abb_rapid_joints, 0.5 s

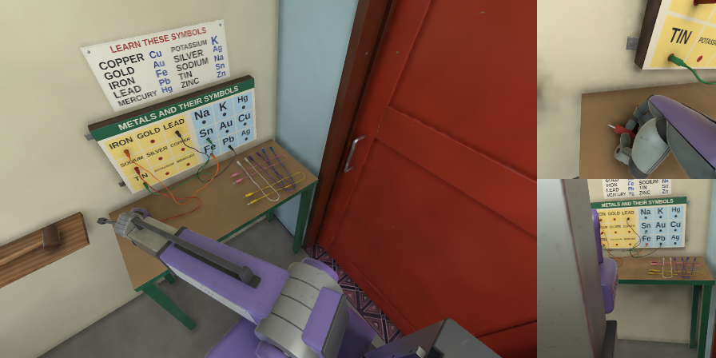R joints -16 71 150 -31 -38 91, 768 159 -6, 28 35 -89, 69 -72 -6, 0, tips 19 37 103, 19 58 102, 7 32 79, -8 30 71, -17 30 63. Torso joints 656. Base. Camera 11 117 855, 48 -46 -74, -69 -72 0
MoveAbsJ [-15.5,71.3,150.4,-31.4,-38.3,91.0], vmax, fine, tool0;
g_MoveTo 0.0;
Set_thumb [19.1,36.7,103.3];
Set_index [19.1,57.6,102.3];
Set_middle [6.7,32.5,79.0];
Set_ring [-8.1,29.7,71.3];
Set_little [-16.7,30.2,62.5];
Set_torso [656.5];
Set_base [0.0,0.0,0.0];

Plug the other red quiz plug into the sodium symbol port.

MoveAbsJ [-15.5,72.1,147.9,-30.9,-39.1,90.4], vmax, fine, tool0;
g_MoveTo 0.2;
Set_thumb [18.1,45.2,99.1];
Set_index [20.3,51.0,99.5];
Set_middle [6.7,31.1,72.6];
Set_ring [-7.9,28.1,65.0];
Set_little [-16.4,30.2,57.8];
Set_base [0.1,0.0,0.0];
